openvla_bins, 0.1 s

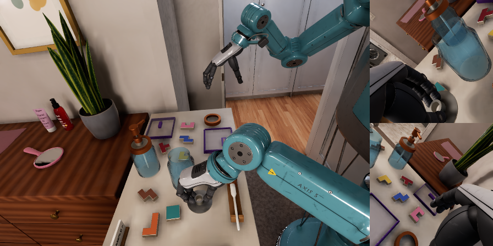R 141 -146 710, 14 79 59, -99 12 7, 96, tips 15 -12 123, 24 105 124, 6 106 125. L 37 186 490, 14 80 59, 97 -1 -23, 17, tips 16 -32 124, 24 -64 125, 7 -64 125. Camera 521, -14 -79 -59

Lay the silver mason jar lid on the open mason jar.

128 128 128 128 128 128 255 128 128 128 128 128 128 128 128 128 122 111 125 128 131 130 7 128 128 128 128 128 128 128 128 128
